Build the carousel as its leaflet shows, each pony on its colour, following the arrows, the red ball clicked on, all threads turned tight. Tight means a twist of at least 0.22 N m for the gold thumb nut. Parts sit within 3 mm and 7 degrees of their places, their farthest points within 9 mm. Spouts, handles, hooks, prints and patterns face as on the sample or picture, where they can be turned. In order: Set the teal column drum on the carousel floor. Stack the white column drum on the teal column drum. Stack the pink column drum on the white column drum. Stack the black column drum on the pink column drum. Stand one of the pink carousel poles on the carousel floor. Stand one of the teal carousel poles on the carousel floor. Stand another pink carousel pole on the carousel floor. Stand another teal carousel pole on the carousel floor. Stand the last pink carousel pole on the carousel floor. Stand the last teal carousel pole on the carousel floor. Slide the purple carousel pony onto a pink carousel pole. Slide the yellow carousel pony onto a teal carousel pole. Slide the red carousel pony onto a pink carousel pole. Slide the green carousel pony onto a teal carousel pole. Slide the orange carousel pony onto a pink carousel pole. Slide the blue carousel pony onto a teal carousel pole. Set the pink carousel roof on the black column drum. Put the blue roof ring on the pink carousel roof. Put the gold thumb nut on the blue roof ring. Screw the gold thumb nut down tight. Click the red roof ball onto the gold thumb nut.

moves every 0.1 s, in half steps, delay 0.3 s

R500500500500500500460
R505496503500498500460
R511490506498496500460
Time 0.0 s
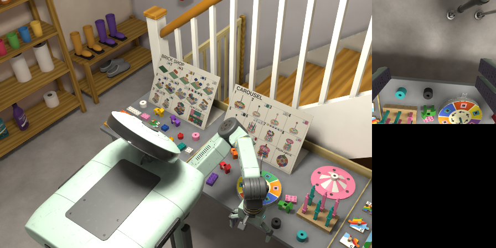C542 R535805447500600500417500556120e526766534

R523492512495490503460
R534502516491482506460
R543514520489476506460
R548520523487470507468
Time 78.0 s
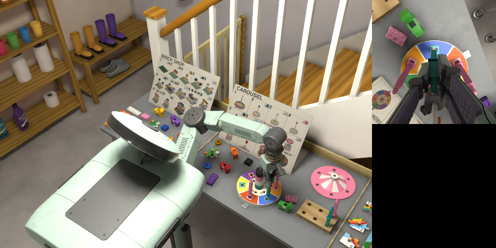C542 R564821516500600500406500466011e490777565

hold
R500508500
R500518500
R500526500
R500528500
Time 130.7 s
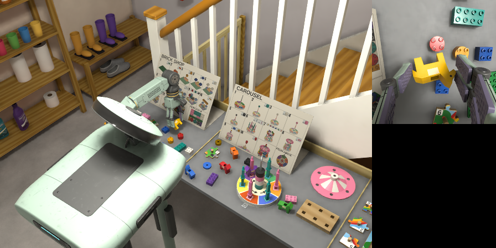C542 R463835633499598481432485429065e401784580

R529498484516526519500
R529498484518526517500
R529498484518526517500
R529500484518526517500
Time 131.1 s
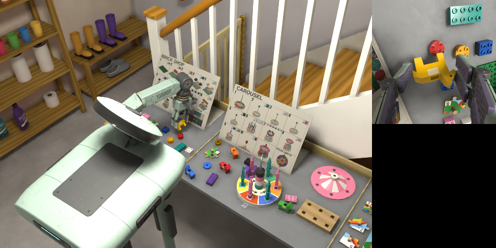C542 R469835629483598494421482441065e406778581

R529502484518528517500
R529504484519528514500
R529506484521528514500
R530508486521528514500
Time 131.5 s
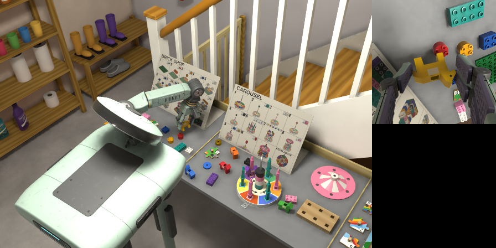C542 R475835626471595511413479454065e411773581

R528512486521528512500
R526516487520528510500e513504512
R522520489522528510500e507520517
R519526492520526510500e507520515
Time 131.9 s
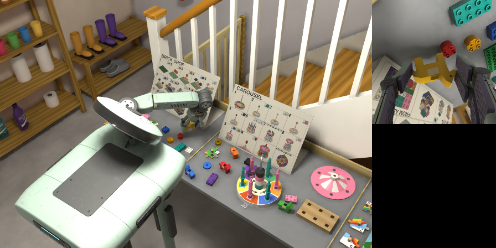C542 R481836623466589531408476469065e415770581

R517532493518524509500
R511530494513516505500
R505526497508510500500
R502516500502504500500
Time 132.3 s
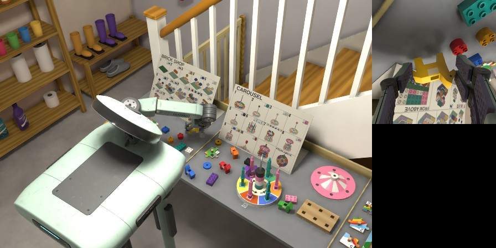C542 R485842621468580550405473484065e417773584

hold
R500500500
hold
R498502500
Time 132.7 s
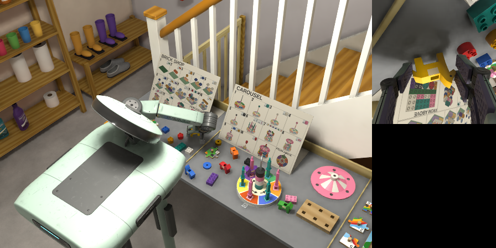C542 R486845621470578555405473487065e417774585

R498506500
R498512502498500500500
R500514502
R500514500
hold
